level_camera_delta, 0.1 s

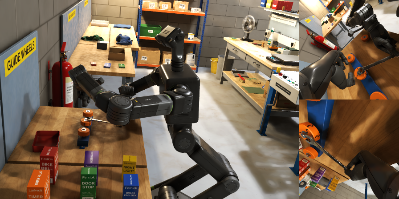R -93 716 1450, -4 5 -100, -4 100 5, 0, tips 16 39 124, 17 50 125, 6 45 63, -10 43 56, -22 42 51. L -257 635 1470, 0 100 0, -8 0 -100, 15, tips 17 -26 107, 17 -68 108, 6 -43 74, -10 -40 66, -21 -39 60. Base. Camera 782, 4 36 93, 100 -10 0

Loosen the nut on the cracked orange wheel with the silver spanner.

R498500501500500500500t503529486i506470483m500500500r500499500l500500500 L500500500500500500501t500501500i500500500m500500500r500500500l500500500 B500500500
